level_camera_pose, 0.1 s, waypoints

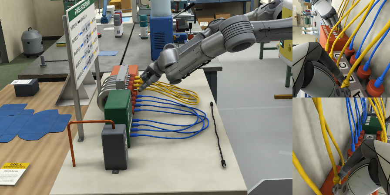R -42 670 1874, -78 63 3, -1 4 -100, 2, tips 16 37 134, 18 61 136, 7 48 67, -11 47 60. L -52 570 1544, -71 70 1, -5 -4 -100, 3, tips 16 -35 134, 17 -60 136, 7 -49 68, -11 -47 60. Base. Camera 724, -2 37 93, 100 5 0
R489667718422563503499504400002t500500500i500500500m500500500r500500500 L487643636429570501495496400003t500500500i500500500m500500500r500500500 B500500500

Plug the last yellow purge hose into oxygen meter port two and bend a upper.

R489667718423563503499504400000t501515495i502484494 L487643636429571501495496400000t501485495i503515494 B501500500
